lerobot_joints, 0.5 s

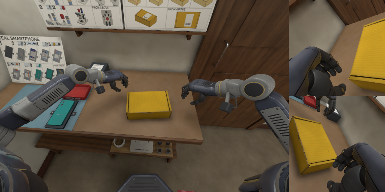R joints 77 64 -74 114 86 -67 -18, 444 -202 162, 15 15 -98, 66 72 21, 30, tips 15 25 125, 21 69 125, 4 69 125, -13 69 122, -27 72 110. L joints 53 72 -83 93 86 -46 -18, 555 118 127, 17 -20 -97, -61 75 -26, 24, tips 15 -27 124, 21 -66 125, 4 -67 125, -12 -67 122, -28 -69 109. Torso joints 549. Base. Head 0 50. Camera 110 -1 586, 64 0 -77, 0 -100 0
{"right_j1.pos": 77.3, "right_j2.pos": 64.2, "right_j3.pos": -74.0, "right_j4.pos": 114.4, "right_j5.pos": 86.0, "right_j6.pos": -66.7, "right_j7.pos": -18.4, "right_grip.pos": 31, "right_thumb_x.pos": 15.0, "right_thumb_y.pos": 24.8, "right_thumb_z.pos": 124.6, "right_index_x.pos": 20.6, "right_index_y.pos": 69.4, "right_index_z.pos": 125.3, "right_middle_x.pos": 4.0, "right_middle_y.pos": 69.2, "right_middle_z.pos": 125.1, "right_ring_x.pos": -12.8, "right_ring_y.pos": 69.5, "right_ring_z.pos": 121.6, "right_little_x.pos": -27.4, "right_little_y.pos": 72.0, "right_little_z.pos": 109.7, "left_j1.pos": 53.1, "left_j2.pos": 72.1, "left_j3.pos": -83.4, "left_j4.pos": 93.0, "left_j5.pos": 85.6, "left_j6.pos": -46.4, "left_j7.pos": -17.6, "left_grip.pos": 25, "left_thumb_x.pos": 14.8, "left_thumb_y.pos": -27.0, "left_thumb_z.pos": 124.0, "left_index_x.pos": 21.2, "left_index_y.pos": -66.2, "left_index_z.pos": 125.1, "left_middle_x.pos": 3.9, "left_middle_y.pos": -66.7, "left_middle_z.pos": 125.5, "left_ring_x.pos": -12.3, "left_ring_y.pos": -66.7, "left_ring_z.pos": 122.0, "left_little_x.pos": -27.7, "left_little_y.pos": -69.2, "left_little_z.pos": 109.2, "t1.pos": 548.8, "forward.pos": 0.0, "left.pos": 0.0, "turn_left.pos": 0.0, "pan.pos": -0.1, "tilt.pos": 49.9}

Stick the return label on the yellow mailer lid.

{"right_j1.pos": 77.2, "right_j2.pos": 64.3, "right_j3.pos": -73.9, "right_j4.pos": 114.4, "right_j5.pos": 86.0, "right_j6.pos": -66.8, "right_j7.pos": -18.3, "right_grip.pos": 31, "right_thumb_x.pos": 15.1, "right_thumb_y.pos": 24.4, "right_thumb_z.pos": 124.7, "right_index_x.pos": 20.5, "right_index_y.pos": 69.6, "right_index_z.pos": 125.3, "right_middle_x.pos": 4.1, "right_middle_y.pos": 69.4, "right_middle_z.pos": 125.2, "right_ring_x.pos": -12.8, "right_ring_y.pos": 69.5, "right_ring_z.pos": 121.6, "right_little_x.pos": -27.4, "right_little_y.pos": 71.9, "right_little_z.pos": 109.7, "left_j1.pos": 64.2, "left_j2.pos": 68.4, "left_j3.pos": -94.3, "left_j4.pos": 88.6, "left_j5.pos": 87.8, "left_j6.pos": -13.1, "left_j7.pos": -20.7, "left_grip.pos": 25, "left_thumb_x.pos": 14.7, "left_thumb_y.pos": -26.9, "left_thumb_z.pos": 124.0, "left_index_x.pos": 21.2, "left_index_y.pos": -66.3, "left_index_z.pos": 125.1, "left_middle_x.pos": 4.0, "left_middle_y.pos": -66.3, "left_middle_z.pos": 125.9, "left_ring_x.pos": -12.4, "left_ring_y.pos": -66.6, "left_ring_z.pos": 122.0, "left_little_x.pos": -27.6, "left_little_y.pos": -69.0, "left_little_z.pos": 109.2, "t1.pos": 548.2, "forward.pos": 0.0, "left.pos": 0.0, "turn_left.pos": 0.0, "pan.pos": -0.1, "tilt.pos": 49.9}
